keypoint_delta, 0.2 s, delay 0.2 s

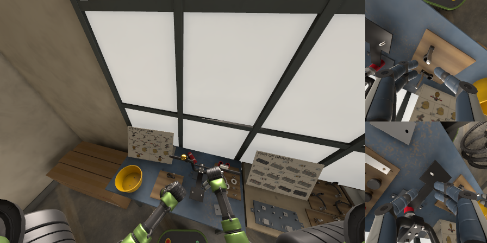R 168 901 292, -28 96 -9, -81 -29 -50, 32, tips 0 -25 145, 12 24 147, -12 24 147. L -76 905 257, 10 95 31, -98 16 -16, 32, tips 0 25 146, 12 -24 147, -12 -24 147. Base. Camera 1820, 0 69 72, 100 0 0

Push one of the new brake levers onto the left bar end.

R500500500504501502496499498t500500500i500500500m500501500 L507509492481497502483513476t500500500i500500500m500500500 B500500500
